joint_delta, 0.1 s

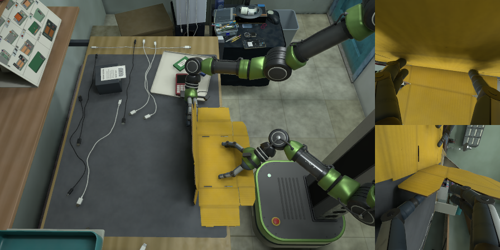R joints 15 30 50 41 -83 -117, 629 -152 863, 2 98 -18, -21 18 96, 49, tips 0 -34 146, 12 32 147, -12 32 147. L joints -48 -9 96 -62 -81 -22, 488 10 819, 81 -19 -56, 19 98 -7, 121, tips 0 72 145, 12 -68 146, -12 -66 147. Torso joints 637. Base. Camera 623 476 1890, 1 -51 -86, -100 -1 -1

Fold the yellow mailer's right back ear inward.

R515410660463470524500t500500500i500500500m500500500 L507502482509515500485t500496502i500501500m500499500 T499
